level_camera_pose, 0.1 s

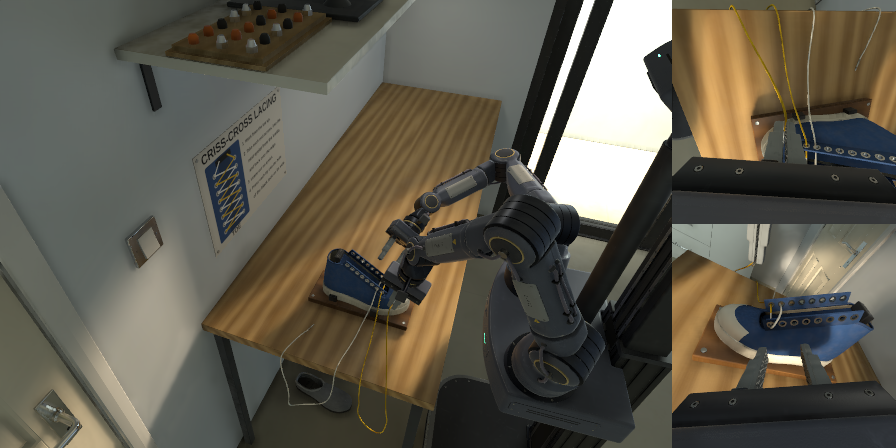R 161 942 928, -57 41 -71, -77 -56 30, 42. L 156 912 745, -22 97 11, -84 -25 49, 3. Base. Camera 1047, 0 65 76, 100 0 0
R540735482443541429423444530042 L539728436478597511416475549003 B500500500

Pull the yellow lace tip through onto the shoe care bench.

L533723441470595512414467538003
